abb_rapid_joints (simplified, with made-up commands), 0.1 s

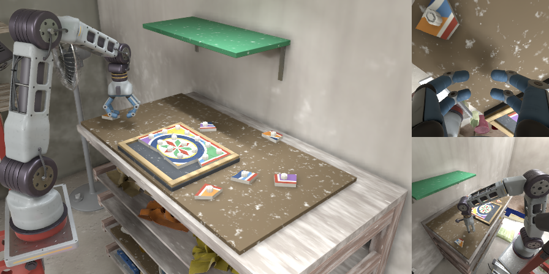R joints -40 13 107 -3 64 65, 677 287 66, -3 -8 -100, 91 -41 0, 34, tips 18 -25 130, 18 25 131, -18 25 131, -18 -25 131. Torso joints 255. Base. Camera 404 -1126 712, 36 81 -47, 91 -41 0
MoveAbsJ [-40.0,12.9,107.3,-2.7,64.3,65.3], v10, fine, tool0;
g_MoveTo 33.9;
Set_thumb [18.4,-24.9,130.4];
Set_index [18.4,25.0,130.7];
Set_middle [-18.4,25.0,130.8];
Set_ring [-18.4,-25.2,130.7];
Set_torso [255.2];
Set_base [0.0,0.0,0.0];

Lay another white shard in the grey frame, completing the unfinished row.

MoveAbsJ [-45.9,15.4,104.0,-1.2,62.4,61.4], v400, fine, tool0;
g_MoveTo 34.0;
Set_thumb [18.4,-24.8,130.4];
Set_index [18.4,25.6,130.6];
Set_middle [-18.4,25.4,130.8];
Set_ring [-18.4,-24.7,130.6];
Set_base [0.2,0.1,0.0];
